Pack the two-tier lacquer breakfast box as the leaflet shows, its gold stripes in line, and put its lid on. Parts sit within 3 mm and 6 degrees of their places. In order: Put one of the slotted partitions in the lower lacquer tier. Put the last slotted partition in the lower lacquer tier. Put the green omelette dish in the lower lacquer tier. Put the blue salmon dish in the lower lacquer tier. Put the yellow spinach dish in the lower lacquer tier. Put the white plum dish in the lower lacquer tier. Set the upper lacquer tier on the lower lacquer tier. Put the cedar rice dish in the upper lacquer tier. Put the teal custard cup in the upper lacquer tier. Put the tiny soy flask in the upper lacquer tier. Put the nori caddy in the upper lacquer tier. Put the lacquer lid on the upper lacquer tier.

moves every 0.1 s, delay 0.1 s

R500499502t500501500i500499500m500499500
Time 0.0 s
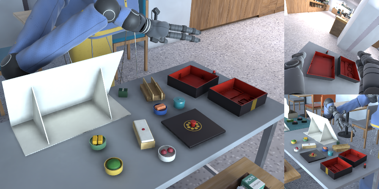C531 R542602530576543548564463432152t500408677i515590678m485590678e382619492

R500499502499500500500t500509500i500491500m500491500
R499500501498500500500t500512500i500488500m500488500
R498501501497500501500t500511500i500489500m500489500
R496502502495499501500t500509499i500490499m500490499
R496503503493499501500t500507500i500489500m500489500
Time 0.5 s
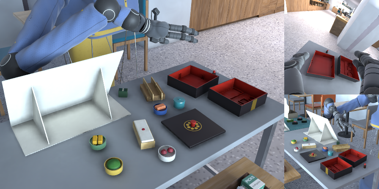C531 R541603530576545547564462433136t500420677i515578679m485578679e382618492

R496504503493499502500t500506500i500489500m500489500
R495505502493499502500t500506500i500489500m500489500
R495504502493498502500t500507500i500489500m500489500
R495504502493498502500t500507500i500489500m500489500
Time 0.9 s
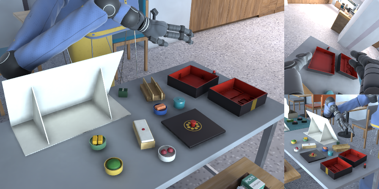C531 R539605530574551543566457438115t500428677i515566678m485566678e381615491

R496504502493499502500t500508500i500489500m500489500
R496504503493499502500t500508500i500489500m500489500
R495504502493498502500t500509500i500488500m500488500
R495504502493498502500t500509500i500488500m500488500
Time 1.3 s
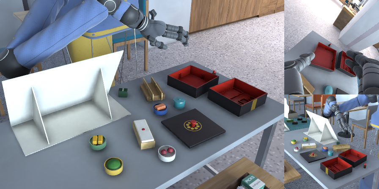C531 R537608530572557539568452444093t500437677i515553678m485553678e382612489

R496504503493499502500t500509500i500488500m500488500e495487495
R496505503493499502500t500509500i500488500m500488500e493483494
R495504502493498502500t500511500i500488500m500488500e493484494
R495504502494498502500t500511500i500487500m500487500e494485495
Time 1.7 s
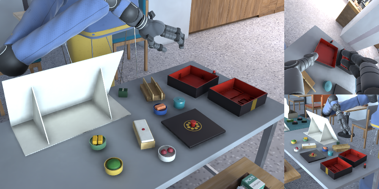C531 R535611531570563535571449451069t500448677i515539678m485539678e382607487

R495504502494498502500t500512500i500487500m500487500e495485495
R496504503493498502500t500512500i500487500m500487500e497486495
R496504503493498502500t500513500i500494500m500494500e497485495
R495504502493498502500t500513500i500494500m500494500e496484495
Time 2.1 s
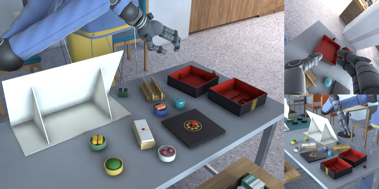C531 R533613531567568530573446459040t500461677i515524679m485524679e381600484

R495505502494498503500t500513500i500496500m500496500e497486495
R495504502494498503500t500503499i500498499m500498499e500488496
R496504503493498502500t500507497i500492497m500492497e499487496
R496504503493498502500t500505500i500499500m500499500e499486496
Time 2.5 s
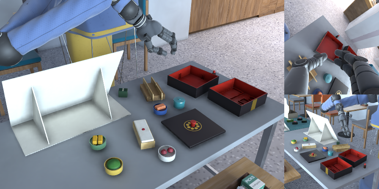C531 R531616531563573525577445466020t500476677i515518678m485518678e381594482

R495504502494498503500t500507499i500496499m500496499e500487496
R495504502494497503500t500511496i500493497m500493497e501487496
R495505503493497503500t500501501i500502501m500502501e501488496
R496504502493498503500e502489496
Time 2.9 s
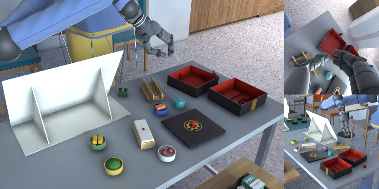C531 R529619531560577520579445475008t500483675i515513677m485513677e383588480

R496504502494498503500t500496503e501488496
R496504503494498503500e502488496
R496504503494498503500i500501500m500501500e502488496
R495505503494497503500e502488497
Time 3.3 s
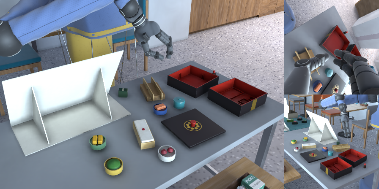C531 R527621532556581514582446483013t500481677i515517678m485517678e385583478

R495505503493497503500e504489497
R496504503493498503500e504490496
R496504502494498503500e505489497
R496504502494497503500e504488497
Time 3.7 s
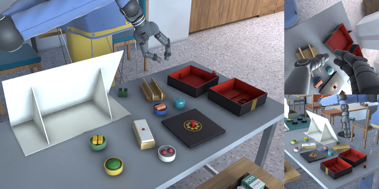C531 R525624532553585508585448491013t500481677i515517678m485517678e388577476

R496504503494497503500e507489498
R495504503494497504500e507490497
R495505503494497504500e507489497
R496505502494498503500e508489498
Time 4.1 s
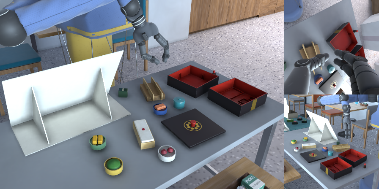C531 R523627532548587503587452500013t500481677i515517678m485517678e393572475

R496504502494498503500e508489498
R496504503494497504500e509490497
R495504503494497504500e508489497
R495505503494497504500e510490498
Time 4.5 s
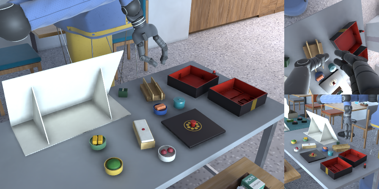C531 R521629533544590497589456507013t500481677i515517678m485517678e398567473

R496504502494498504500e510489497
R496504502494498504500e510487497
R496504503495497504500e511488499
R496504503495497504500e511486499
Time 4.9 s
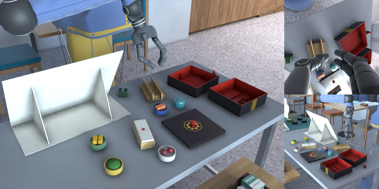C531 R518632533540591490591462514013t500481677i515517678m485517678e404561472

R495505503494497504500e513483499
R495505502494497504500e512480499
R496505502495497504500e513479499
R496503503495498504500e516480500
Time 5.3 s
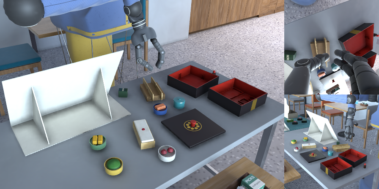C531 R516635533535592484592468522013t500481677i515517678m485517678e411553472

R495503503495498504500e515479501
R496503502496498503500e512483502
R497502502497498503500e507488501
hold
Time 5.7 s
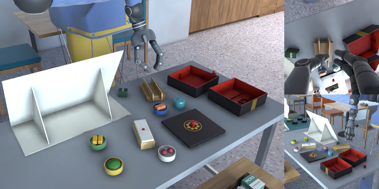C531 R514637533531593479593475527013t500481677i515517678m485517678e419544472

R500500501
hold
hold
R500498502
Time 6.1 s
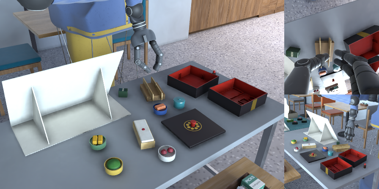C531 R514638533530593478593477528013t500481677i515517678m485517678e420543472

hold
hold
R500497503
hold
hold
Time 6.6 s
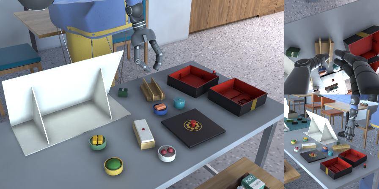C531 R514637534530593478593477528013t500481677i515517678m485517678e421542472

hold
R501502501502500502500e496494501
R502505499504500505500e495491500
R505509497509499509500e496486502
R507514495513499513500e499481502
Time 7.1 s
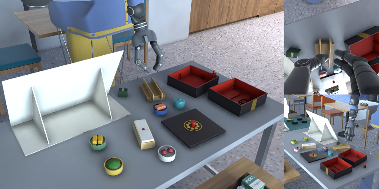C531 R514639534526595481594479528013t500481677i515517678m485517678e421539473

R507517495513499513500e504483502
R506516496511499511500e508489502
R503515498507500507500e507500501
R501514499503500503500e502508499
